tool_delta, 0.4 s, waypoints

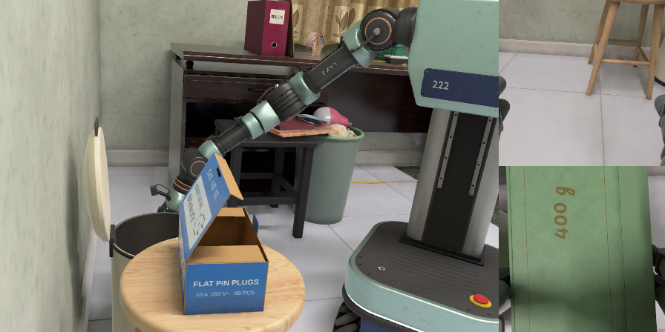R -212 609 1170, -39 92 -11, -26 0 97, 98, tips 0 -59 145, 12 56 147, -12 56 147. L 600 425 610, -91 29 -30, -31 2 95, 126, tips 0 75 145, 12 -74 147, -12 -74 147. Camera 838, 3 31 95, 100 -9 0

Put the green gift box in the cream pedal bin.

R508500483500500500482t500521501i500483500m500483500 L500500500
